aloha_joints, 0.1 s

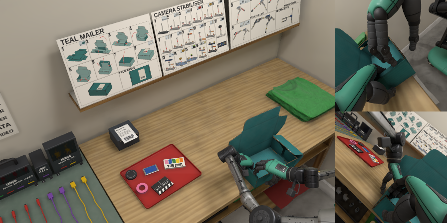R joints 36 11 -73 106 -18 -76 66, 431 122 917, 37 10 -92, 90 22 39, 46, tips 15 16 124, 21 78 126, 4 77 125, -13 78 122, -28 79 110. L joints 49 30 -47 67 85 -78 -76, 516 141 857, 1 0 -100, 8 100 0, 10, tips 16 -45 122, 21 -70 125, 4 -71 125, -12 -69 121, -27 -72 109. Torso joints 321. Base. Camera -29 888 2019, 63 -40 -66, -55 -83 -2
[0.854, 0.531, -0.816, 1.178, 1.491, -1.366, -1.329, 0.11, 0.016, -0.045, 0.122, 0.021, -0.070, 0.125, 0.004, -0.071, 0.125, -0.012, -0.069, 0.121, -0.027, -0.072, 0.109, 0.626, 0.193, -1.271, 1.854, -0.313, -1.331, 1.143, 0.48, 0.015, 0.016, 0.124, 0.021, 0.078, 0.126, 0.004, 0.077, 0.125, -0.013, 0.078, 0.122, -0.028, 0.079, 0.110, 0.321, 0.000, 0.000, 0.000]

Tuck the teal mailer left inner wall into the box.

[0.856, 0.527, -0.819, 1.167, 1.488, -1.365, -1.334, 0.11, 0.016, -0.045, 0.122, 0.021, -0.070, 0.125, 0.004, -0.072, 0.125, -0.012, -0.068, 0.121, -0.027, -0.072, 0.109, 0.628, 0.188, -1.269, 1.836, -0.298, -1.328, 1.138, 0.46, 0.015, 0.016, 0.124, 0.022, 0.075, 0.126, 0.004, 0.077, 0.125, -0.013, 0.078, 0.122, -0.028, 0.079, 0.109, 0.321, 0.000, 0.000, 0.000]
